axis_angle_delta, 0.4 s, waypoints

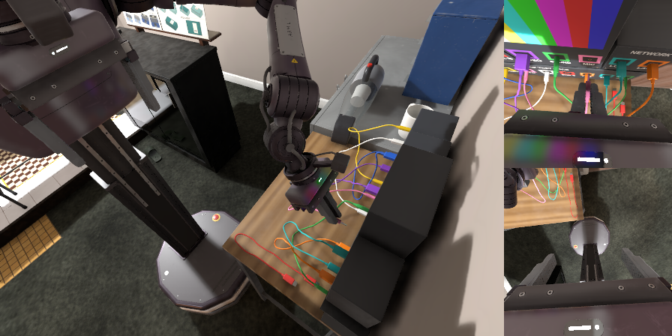R 310 -5 495, 0 0 -100, 0 -100 0, 110. L 555 191 188, 56 0 -83, 1 -100 0, 8. Base. Camera 627 -61 676, -49 41 -77, 77 61 -16

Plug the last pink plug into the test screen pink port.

right position: -0.2 0.1 0.0; rotation: 0.35 -0.91 0.21 0.1
left position: 1.5 0.1 0.0; rotation: -0.10 -0.57 0.82 0.1; gripper: 0.0
base: 0.0 0.0 0.0
